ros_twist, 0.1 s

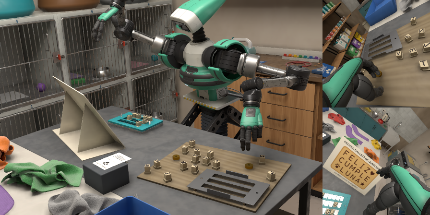R 479 -131 425, 0 0 -100, 100 0 0, 96, tips 15 -12 123, 21 106 124, 4 106 125, -13 107 122, -28 104 102. L 323 578 77, 1 -1 -100, -74 -67 0, 30, tips 15 -24 124, 24 -69 126, 7 -70 125, -10 -40 66, -21 -39 60. Base. Camera 1272 1498 667, -52 -80 -32, -83 56 -6

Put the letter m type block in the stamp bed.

right_twist: {linear: {x: 0.000, y: 0.000, z: 0.000}, angular: {x: 0.00, y: 0.00, z: 0.00}}
right_gripper: {position: 0.096}
right_thumb: {thumb_x: 0.000, thumb_y: 0.000, thumb_z: 0.000}
right_index: {index_x: 0.000, index_y: 0.000, index_z: 0.000}
right_middle: {middle_x: 0.000, middle_y: 0.000, middle_z: 0.000}
right_ring: {ring_x: 0.000, ring_y: 0.000, ring_z: 0.000}
right_little: {little_x: 0.000, little_y: 0.000, little_z: 0.000}
left_twist: {linear: {x: -0.094, y: 0.104, z: -0.029}, angular: {x: -0.03, y: -0.02, z: 0.07}}
left_gripper: {position: 0.030}
left_thumb: {thumb_x: 0.000, thumb_y: 0.000, thumb_z: 0.000}
left_index: {index_x: 0.000, index_y: 0.000, index_z: 0.000}
left_middle: {middle_x: 0.000, middle_y: 0.000, middle_z: 0.000}
left_ring: {ring_x: 0.000, ring_y: 0.000, ring_z: 0.000}
left_little: {little_x: 0.000, little_y: 0.000, little_z: 0.000}
cmd_vel: {linear: {x: 0.000, y: 0.000}, angular: {z: 0.00}}
